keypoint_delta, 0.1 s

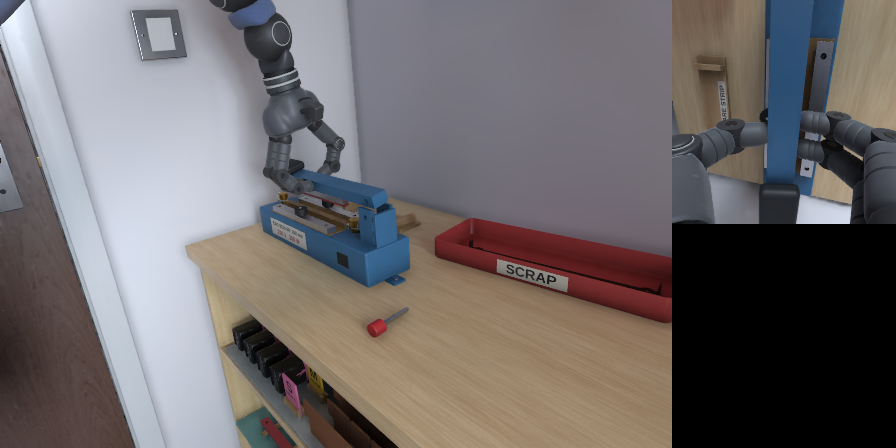R -62 214 801, 17 98 11, -80 20 -57, 23, tips 0 -24 158, 15 21 160, -15 21 160. Camera 339, -3 35 94, 100 10 0

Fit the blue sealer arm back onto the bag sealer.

R499504498485504492508498508t500515493i500486493m500485492
